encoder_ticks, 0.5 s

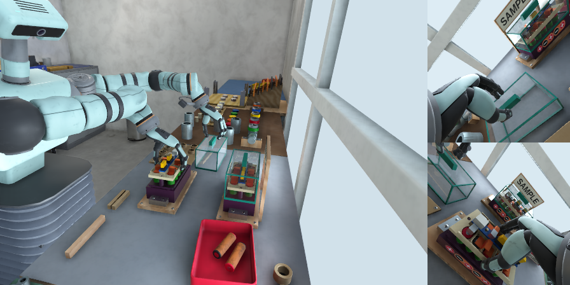R joints 108 42 -78 104 -148 99 -122, 549 -4 89, -1 1 -100, 100 1 -1, 65, tips 13 2 104, 20 81 107, 5 79 105. L joints 90 68 -62 97 91 -85 77, 633 224 105, 0 0 -100, -100 1 0, 32, tips 13 -17 104, 20 -62 105, 6 -62 105. Torso joints 161. Base. Camera 784 -607 426, -16 91 -38, 98 19 5
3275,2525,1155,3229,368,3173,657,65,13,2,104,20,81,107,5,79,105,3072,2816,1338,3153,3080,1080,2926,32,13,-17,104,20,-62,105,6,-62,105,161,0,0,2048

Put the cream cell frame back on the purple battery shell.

3294,2533,1163,3227,387,3182,642,71,12,-2,104,20,82,107,5,83,105,3038,2821,1346,3161,3056,1125,2879,15,13,-26,104,20,-53,105,6,-51,105,161,0,0,2048
